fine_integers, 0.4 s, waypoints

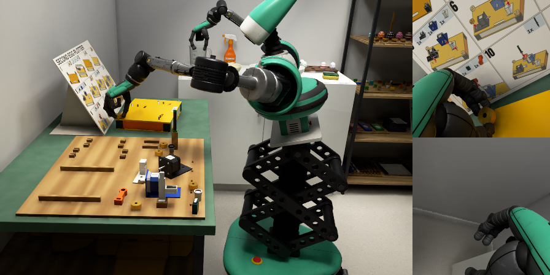R 474 -418 1053, 0 0 -100, 98 -20 0, 40, tips 15 19 125, 23 74 126, 6 74 125, -10 40 66, -22 39 60. L 622 258 910, 0 0 -100, -95 -31 0, 16, tips 15 -30 124, 24 -62 125, 6 -60 124, -10 -41 58, -22 -41 53. Base. Camera 64 1509 1378, 17 -91 -38, -98 -20 3
47418,-41805,105293,24280,19921,-40,3974,1488,1939,12465,2340,7389,12552,619,7438,12512,-970,4026,6632,-2162,3937,5996,62202,25805,90961,-25433,18404,42,1636,1483,-2958,12422,2357,-6193,12538,563,-5997,12379,-1013,-4129,5807,-2175,-4074,5277,0,0,0

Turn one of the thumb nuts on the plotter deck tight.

47481,-41734,105258,24317,19954,15,3984,1521,1971,12460,2338,7405,12554,616,7448,12513,-1054,3981,6631,-2145,3938,6008,62398,25844,90961,-15835,27122,-11,262,1501,-3467,12322,2307,-5868,12449,621,-6181,12419,-1013,-4186,5674,-2173,-4162,5103,10,-6,-10
